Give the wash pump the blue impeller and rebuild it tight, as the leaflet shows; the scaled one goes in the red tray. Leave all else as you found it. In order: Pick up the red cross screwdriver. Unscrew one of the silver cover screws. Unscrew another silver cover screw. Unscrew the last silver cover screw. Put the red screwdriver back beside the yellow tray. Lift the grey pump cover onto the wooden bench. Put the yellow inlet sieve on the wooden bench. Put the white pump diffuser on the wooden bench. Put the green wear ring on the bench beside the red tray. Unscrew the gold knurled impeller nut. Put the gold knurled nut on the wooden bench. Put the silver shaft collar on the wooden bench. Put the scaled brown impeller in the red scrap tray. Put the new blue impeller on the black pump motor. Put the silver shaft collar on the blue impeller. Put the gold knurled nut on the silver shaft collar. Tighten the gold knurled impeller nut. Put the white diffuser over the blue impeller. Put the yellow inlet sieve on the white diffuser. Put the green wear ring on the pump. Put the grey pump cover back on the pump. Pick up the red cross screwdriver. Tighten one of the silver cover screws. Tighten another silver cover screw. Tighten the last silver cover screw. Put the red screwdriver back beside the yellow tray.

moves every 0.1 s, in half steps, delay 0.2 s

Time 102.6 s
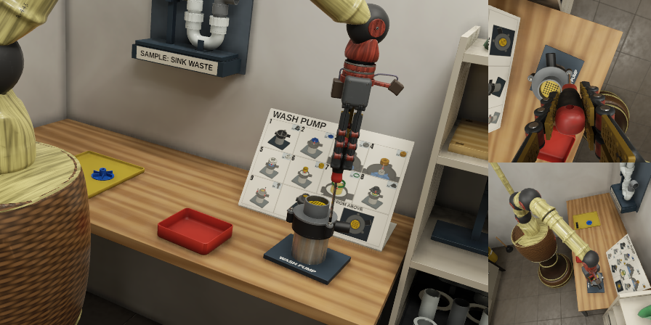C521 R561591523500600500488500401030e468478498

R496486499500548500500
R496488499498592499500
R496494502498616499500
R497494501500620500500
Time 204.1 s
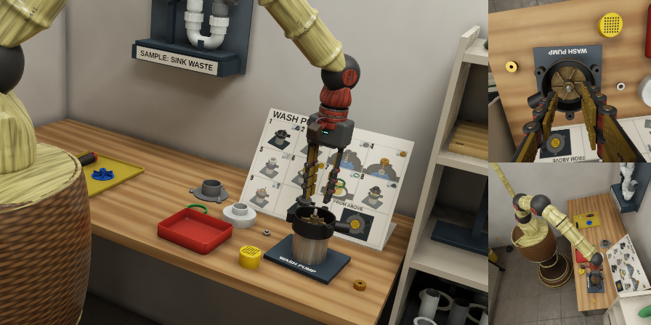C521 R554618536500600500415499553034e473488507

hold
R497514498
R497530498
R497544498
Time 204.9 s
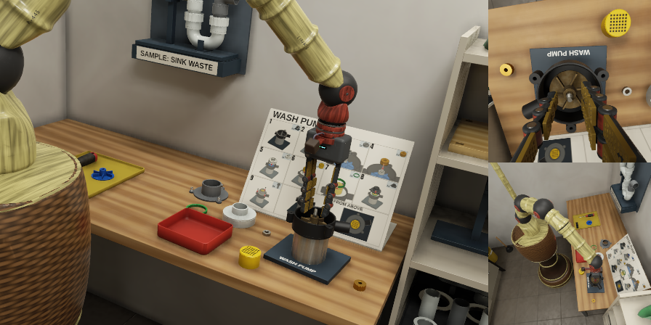C521 R554628535500600500415500553034e476493508

hold
hold
hold
R496496499500502500481
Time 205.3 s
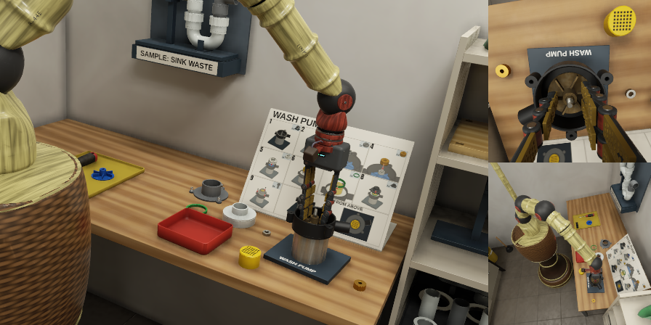C521 R554632536500600500415500553034e477496508

hold
R498496499500500500500
R498496499
hold
hold
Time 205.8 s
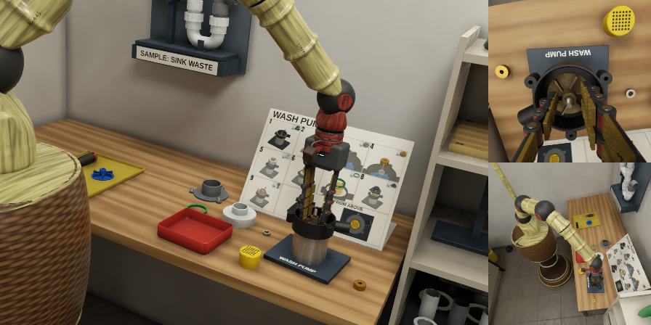C521 R554632536500600500416500554031e477496508

R496492499
R496478499
R496460499
R496446499
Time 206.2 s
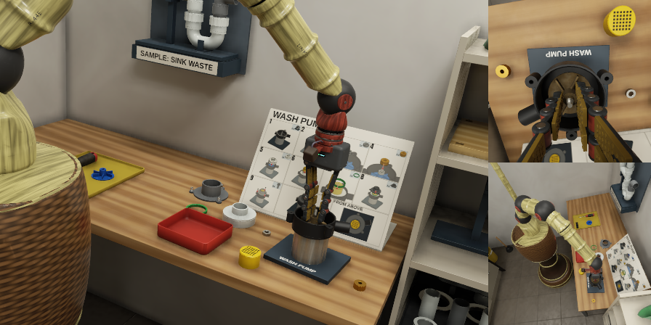C521 R554632536500600500415500553018e477496508

R496442499
R493442500
R486448503
R461472507
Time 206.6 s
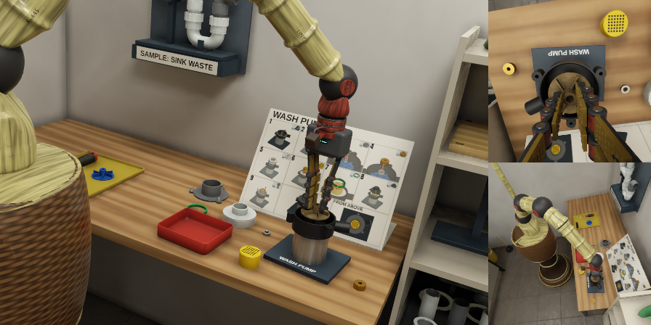C521 R554622536500600500415500553018e474490507

R433498512
R403522518
R389530523
R379538523
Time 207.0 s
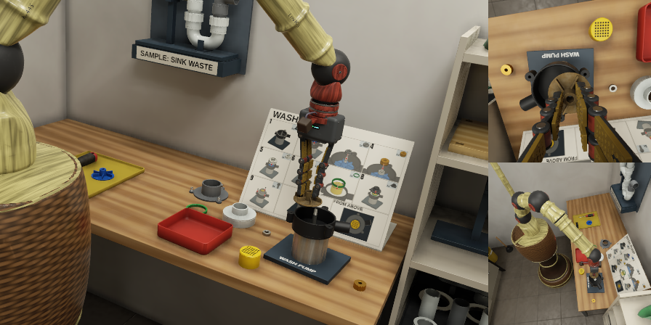C521 R547617537500600500415500553018e468484507

R381540525
R380540522
R380540522
R382538523
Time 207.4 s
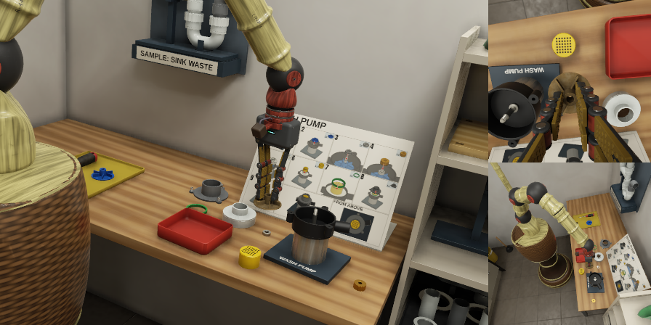C521 R523625543501600500415501553018e459479511

R382538523502502501500
R386538524
R396542520
R428550513
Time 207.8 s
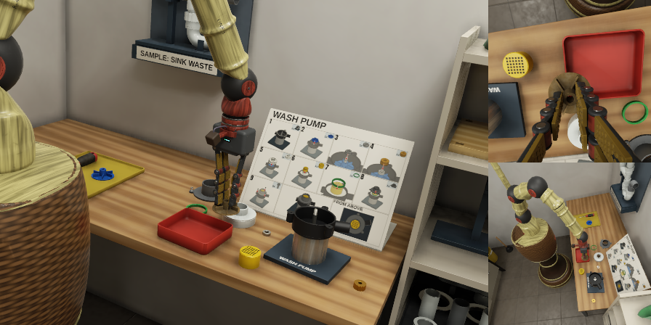C521 R499634548501600500416501554018e450477517

R462560505
R486562500
R497554501
R498538499500500500500
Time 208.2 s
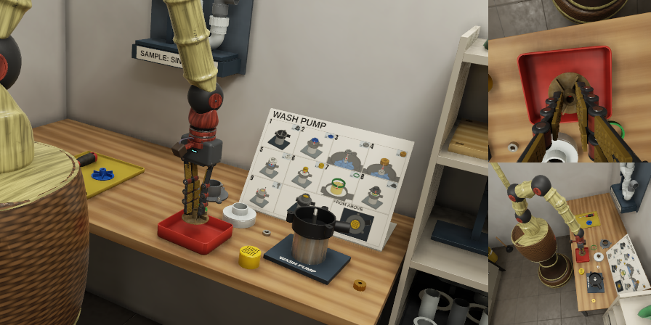C521 R483645552500600500416500554018e448482523

R497522498
R498506499
hold
hold
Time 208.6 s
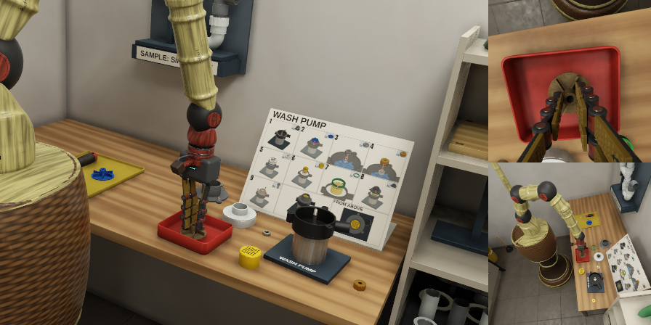C521 R483655552499600500416500554018e452489526

hold
hold
R500498500
hold
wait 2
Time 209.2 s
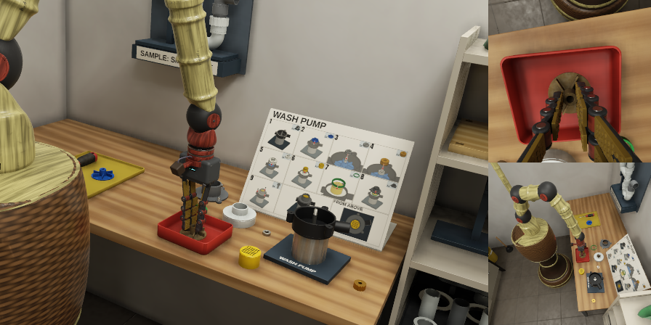C521 R483655552500600500416500554018e452489527

R498498499501500498516
hold
hold
hold
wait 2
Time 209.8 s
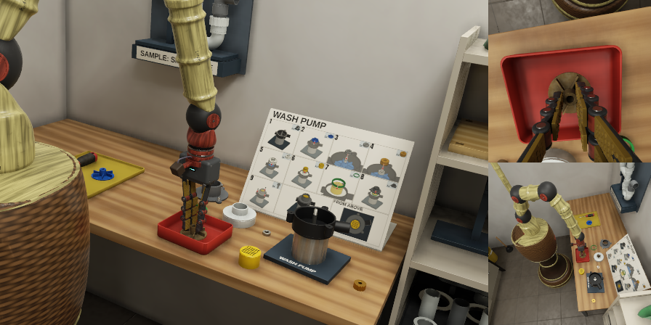C521 R483655552500600500416500554018e452489526

hold
hold
R497486498
R498470499
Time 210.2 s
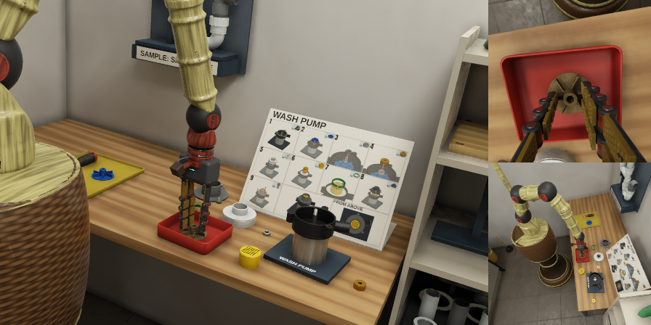C521 R483655552500600500416500554034e452489527

R498452499
R498444499
R496442502
R490446508
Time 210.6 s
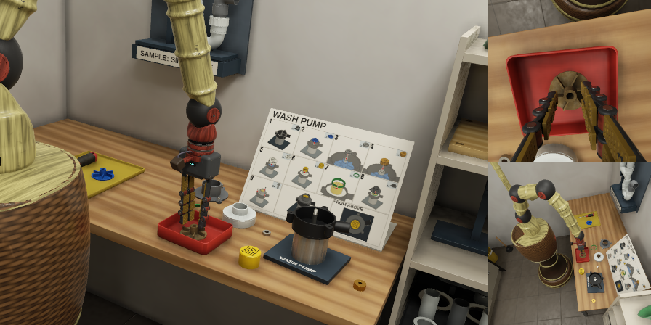C521 R483650552500600500416500554034e450485525

R474458523
R449478545
R429494568
R413504581
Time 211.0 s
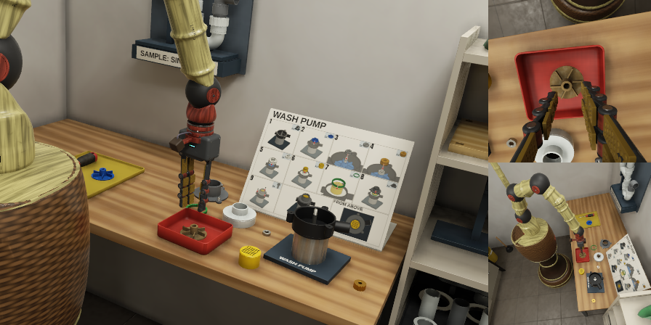C521 R481640554500600501416500554034e444478522

R406506586
R405508588
R405506588
R405508588
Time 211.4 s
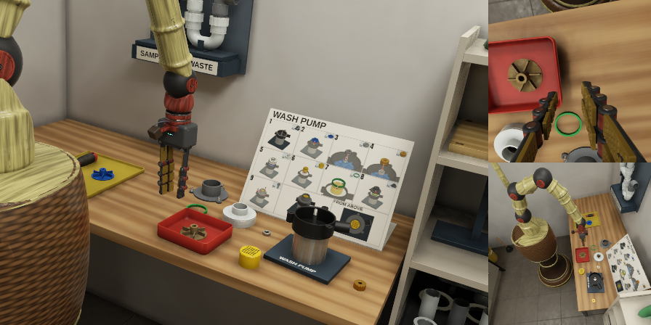C521 R465640570501600500416501554034e434478532

R405508588501498503500
R407508589
R407508589
R407508589
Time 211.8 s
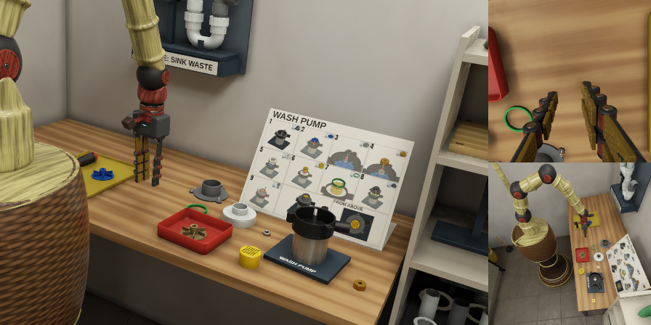C521 R445642589501600499416501554034e423481544

R407506589
R405508588
R410506584
R420506576
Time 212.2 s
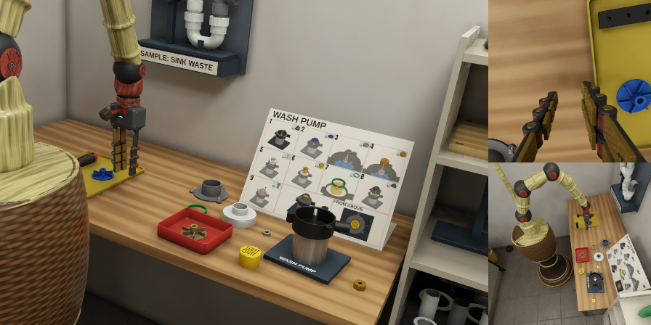C521 R426644608501600499416501554034e411486554

R438504562
R456502543
R475500522
hold
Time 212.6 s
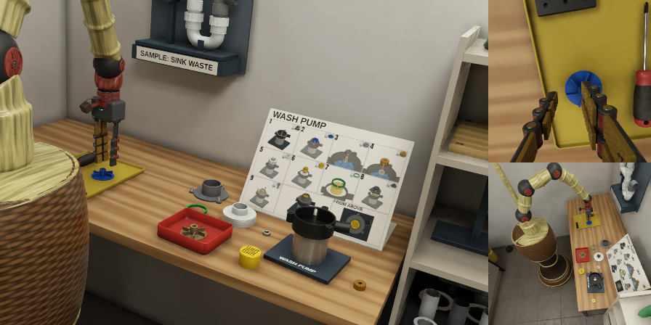C521 R409646624500600499416501554034e401492562

R500496500
hold
hold
hold
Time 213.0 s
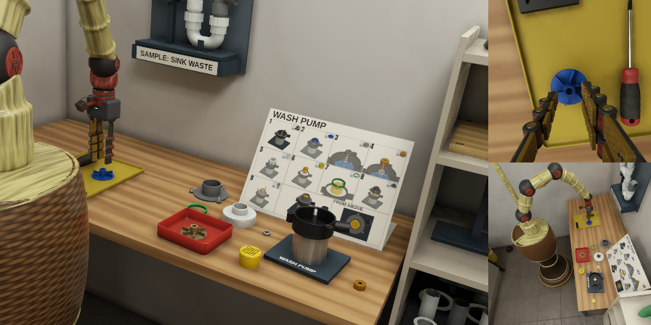C521 R406647628500600499416500554034e400494564

hold
R504496498
hold
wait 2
R499516497
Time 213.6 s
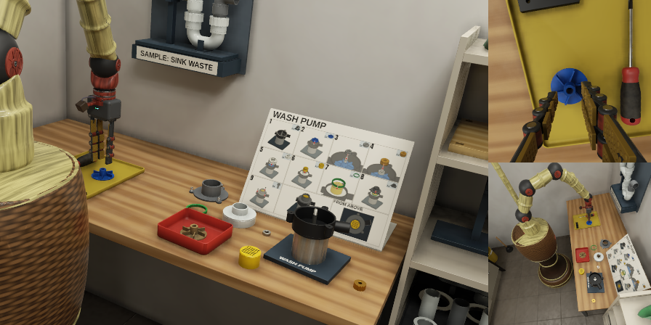C521 R406647628500600500416500554034e400494564

R499532497
R501540496
R501530498
R501518496
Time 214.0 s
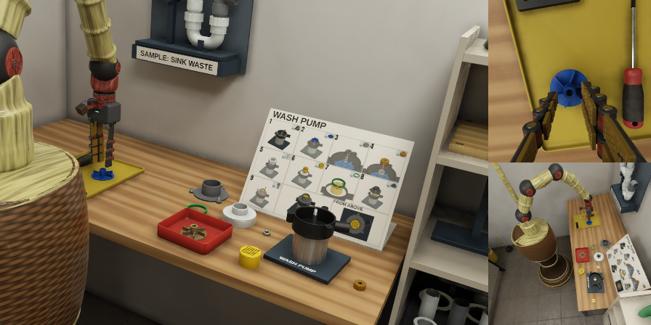C521 R406650628500600500416500554034e400497565

hold
hold
hold
R501496498501500498481
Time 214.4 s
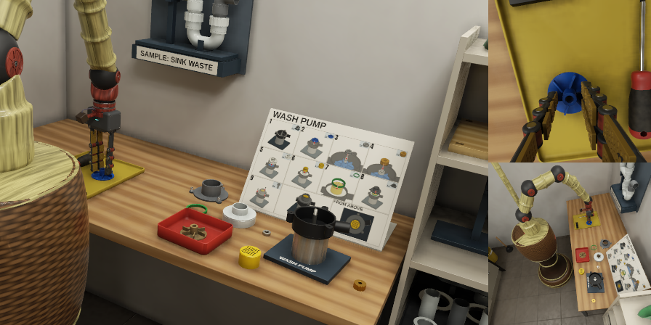C521 R406655628500600500416500554034e400500567

hold
hold
hold
hold
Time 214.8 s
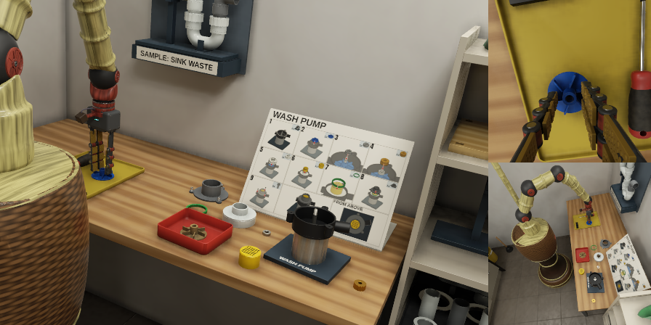C521 R406655628500600500416500554034e400500567

hold
hold
hold
R499494497500500500497
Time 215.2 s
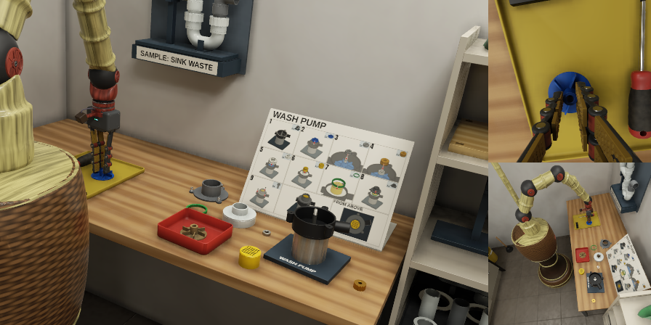C521 R406655628500600500416500554018e400500567

R499478497500500500497
R502462497500500500497
R510450492
R521450483
R547456471
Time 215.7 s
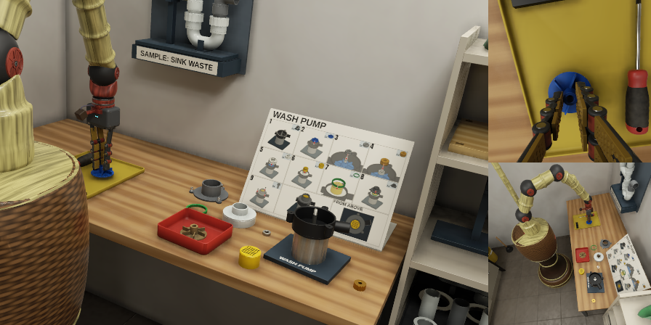C521 R406651628501600500416500554018e400497566

R575468455
R597476441
R606476435
R608476431500500500500
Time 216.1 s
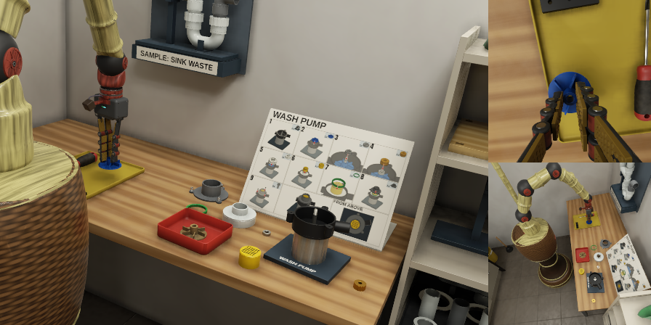C521 R415643622501600500416500554018e405490560

R608474431
R608476431
R610476433
R610476433
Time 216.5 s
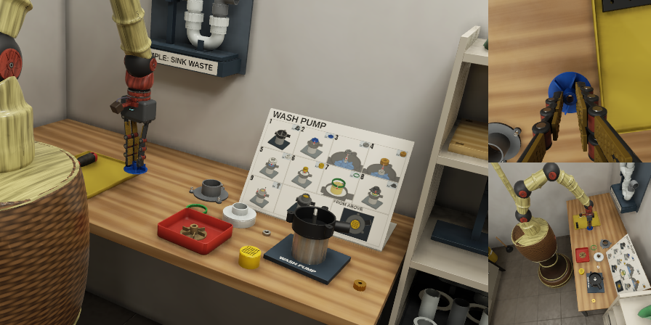C521 R437639608500600501416499554018e417484551

R611476431
R611476431
R611476431
R610476432
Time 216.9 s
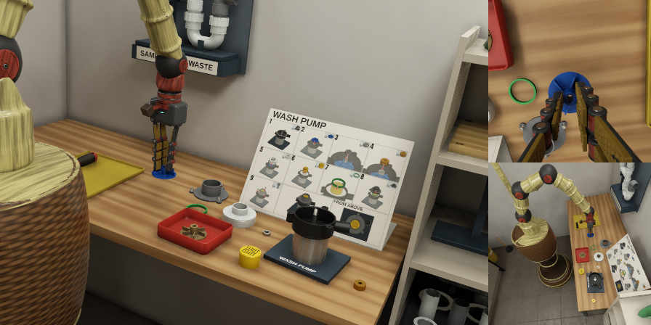C521 R460634594500600501416499553018e429480541

R609476434
R609476434
R610476432
R610476432498500499500
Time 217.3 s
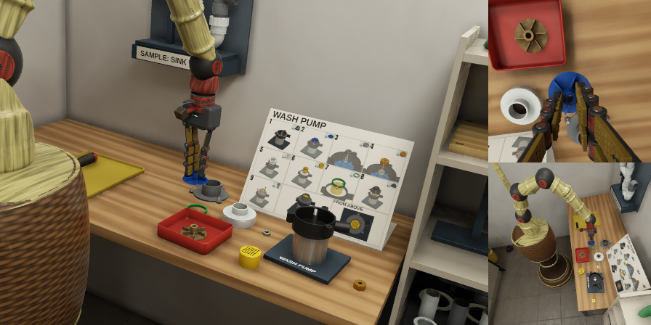C521 R482630580499600501416499554018e440478532

R610476432
R609476434
R609476434
R609476434
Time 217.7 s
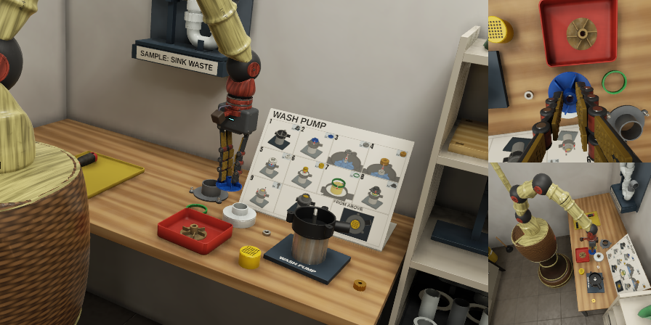C521 R505626566499600501416499553018e450478523

R609476434
R607476433
R606478435
R598482439
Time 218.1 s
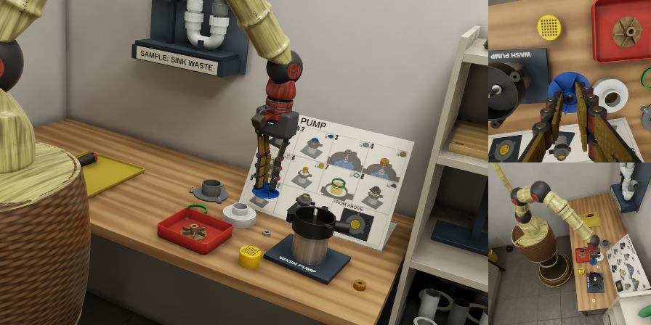C521 R528621552499600501416499553018e460481515

R585490447
R562494460
R539494476
R516494487
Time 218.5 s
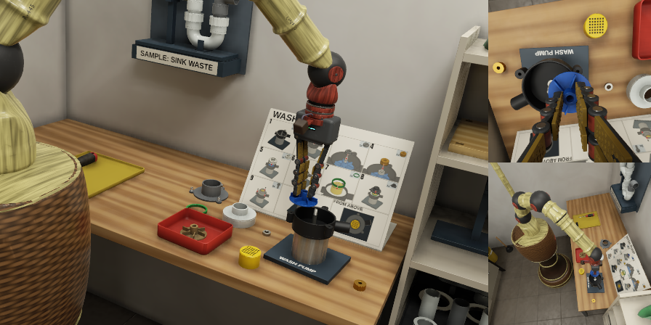C521 R549618539499600500415499553018e470486508

hold
hold
hold
hold
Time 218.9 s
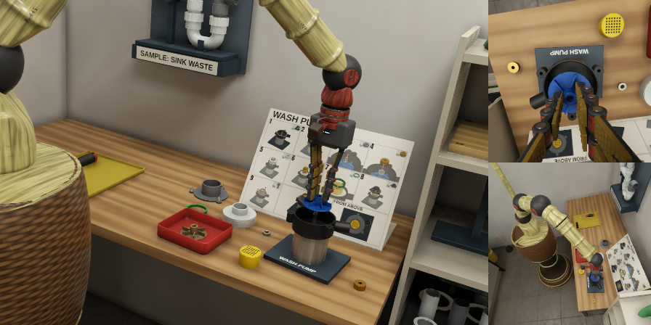C521 R555618535500600500415500553018e473489507

hold
R496496499
R494496501
hold
hold
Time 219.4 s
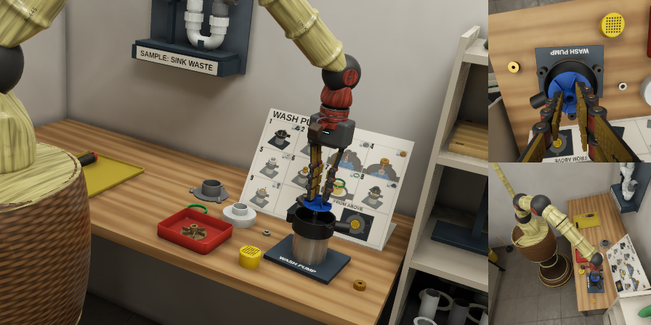C521 R554618535500600500415500553018e473488507

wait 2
R497500498
R498504499
R498508499
R497508501
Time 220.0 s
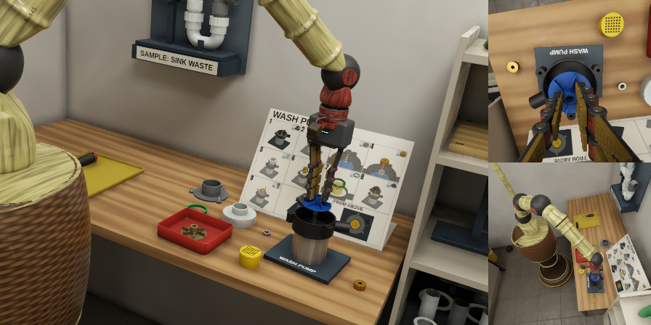C521 R554619536500600500415500553018e473488507

R496506499
R497506498
R497506498
R498508499
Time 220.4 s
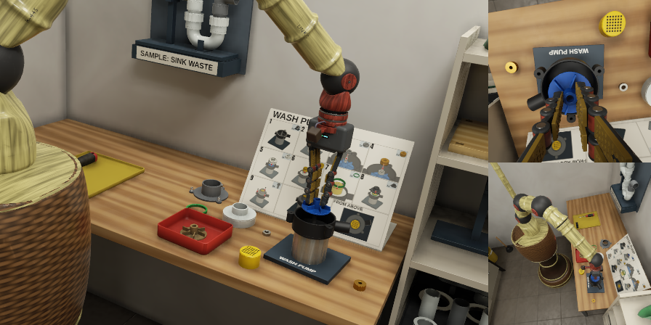C521 R554621536500600500415500553018e474490507

R498508499
R498508499
R496506499
R496506499
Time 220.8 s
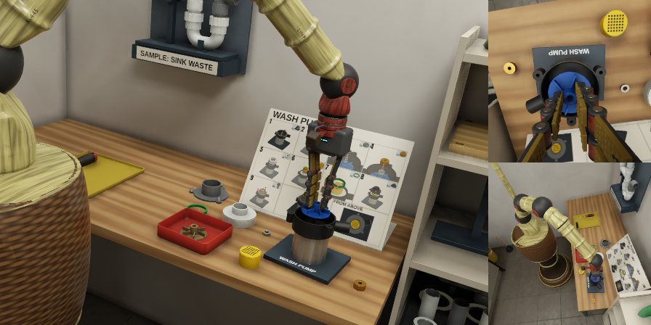C521 R554623536500600500415500553018e475491507

R497506498
R498508499
R498508499
R497506501
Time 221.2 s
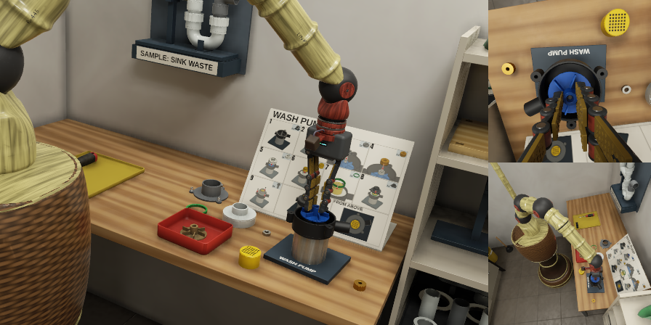C521 R554626536500600500415500553018e475492508

R496506499
R497506498
R497508498
R498508499
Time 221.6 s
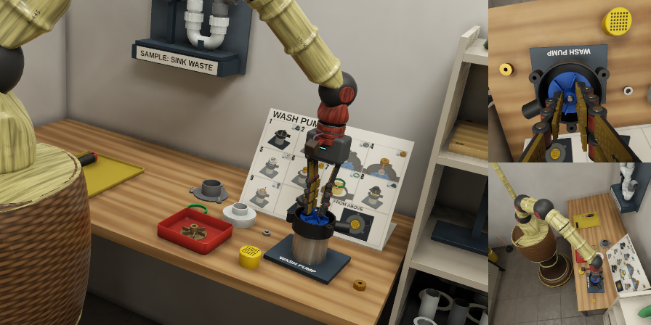C521 R554628536500600500415500553018e476494508

R497508501
R498506499
R497506498
R497506498
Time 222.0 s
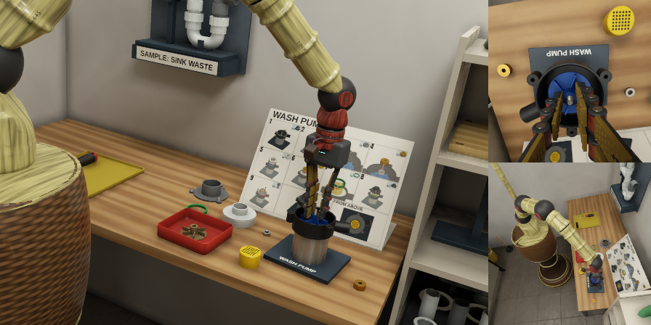C521 R554631536500600500415500553018e477495508

hold
hold
R498496499
hold
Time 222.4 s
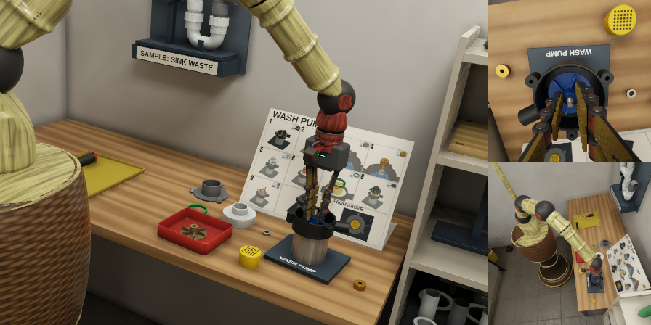C521 R554632536500600500415500553018e477496508

hold
hold
R497496498500500500512
hold
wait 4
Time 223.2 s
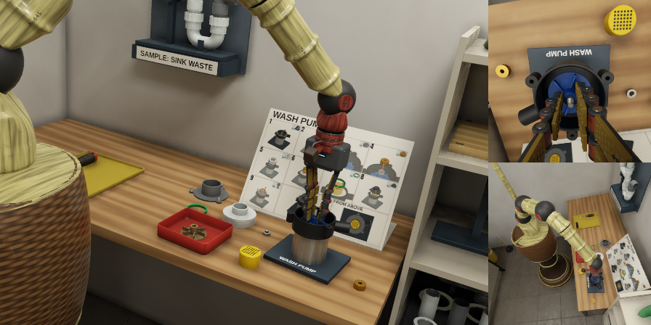C521 R554632536500600500415500553018e477496508

hold
R497496501
hold
hold
R497478498501500498506
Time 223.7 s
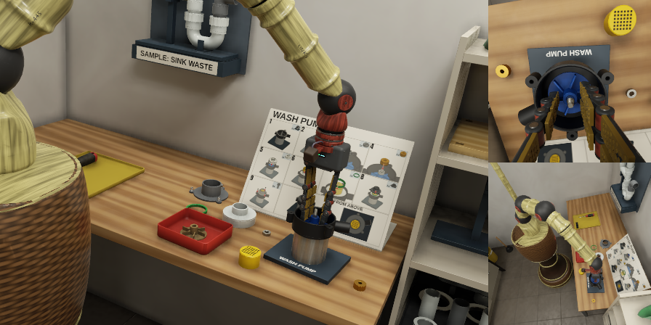C521 R554632536500600500415500553030e477496508

R497462498
R498446499
R494444501
R488446514
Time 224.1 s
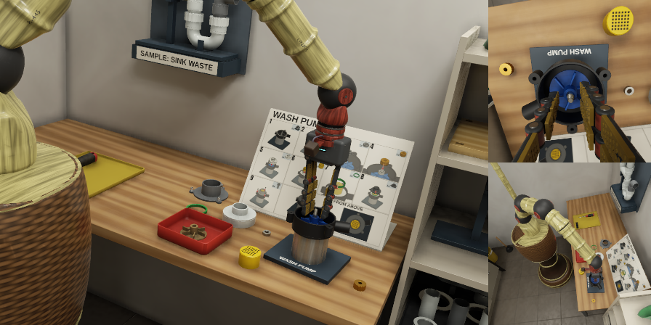C521 R554627536501600500415500553030e476494508

R471458528
R447476556
R429492575
R422518585
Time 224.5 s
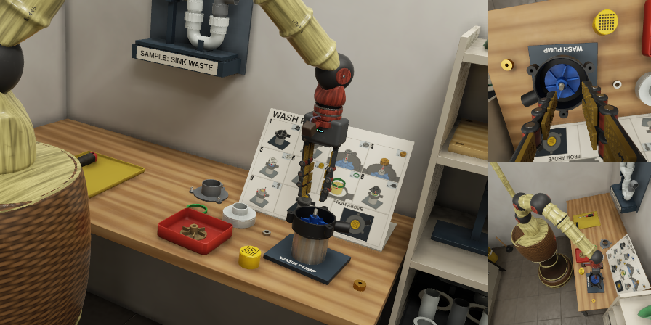C521 R551618540501600500416500554036e471488508

R425544580
R443582558
R463608535
R476614520
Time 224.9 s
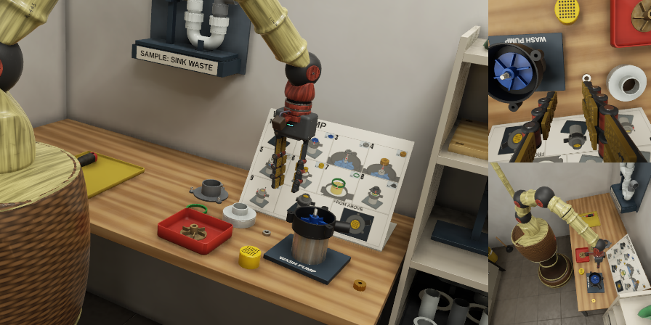C521 R536624557501600500415501553036e465486517

R480602518502500501500
R484572513
R488544506
R493518503
